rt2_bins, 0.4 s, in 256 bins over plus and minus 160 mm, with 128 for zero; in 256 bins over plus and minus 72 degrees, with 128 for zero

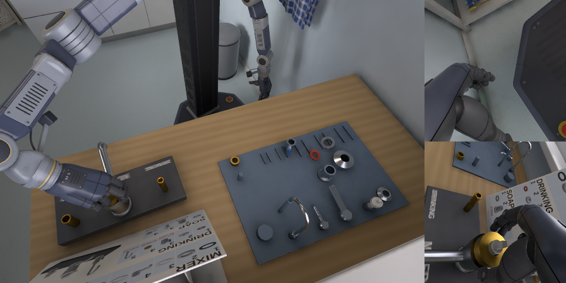R 422 -615 946, 0 0 -100, 68 74 0, 59, tips 15 9 125, 24 83 126, 6 84 126, -10 41 65, -21 39 59. L 82 239 436, -49 0 -87, -87 0 49, 96, tips 15 12 123, 21 -106 124, 4 -106 125, -13 -107 122, -28 -104 102. Base. Camera 719 -515 1505, -41 29 -86, 58 82 0

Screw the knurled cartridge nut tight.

0 128 128 128 128 128 122 124 128 132 128 128 124 128 128 124 128 128 128 128 128 128 128 128 128 128 128 128 128 0 128 128 128 128 128 128 128 128 128 128 128 128 128 128 128 128 128 128
